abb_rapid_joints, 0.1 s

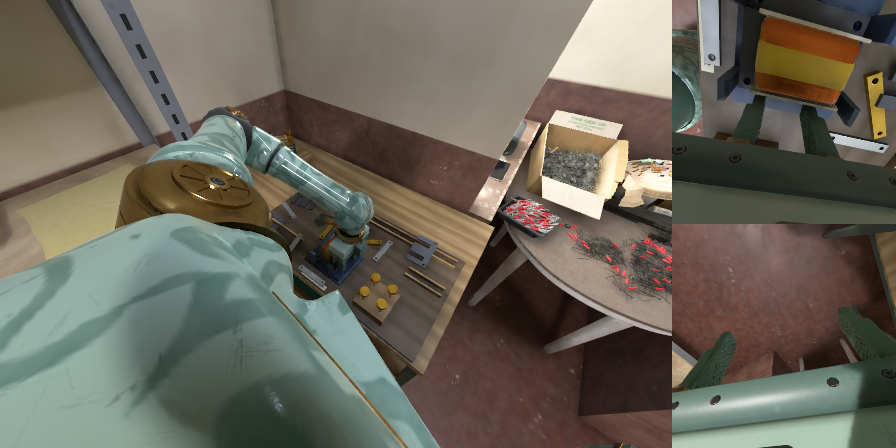R joints 66 47 -77 122 107 -114 110, 370 -187 976, 0 -1 -100, 0 100 -1, 110. L joints 57 78 -92 121 82 -76 2, 300 371 872, -1 3 -100, 94 35 0, 37. Torso joints 402. Base. Head 60 48. Camera 85 68 1438, 34 58 -74, 86 -51 0
T_ROB_R: MoveAbsJ [66.1,47.3,-76.8,122.2,107.4,-114.4,109.8], vmax, fine, tool0;
T_ROB_R: g_MoveTo 110.0;
T_ROB_L: MoveAbsJ [57.2,77.5,-91.5,120.6,82.5,-76.0,2.1], vmax, fine, tool0;
T_ROB_L: g_MoveTo 37.4;
Set_torso [402.3];
Set_base [0.0,0.0,0.0];
Set_head [59.6,47.8];

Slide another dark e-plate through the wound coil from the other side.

T_ROB_L: MoveAbsJ [58.7,78.3,-90.6,122.6,84.9,-78.9,3.4], vmax, fine, tool0;
Set_head [59.5,47.8];
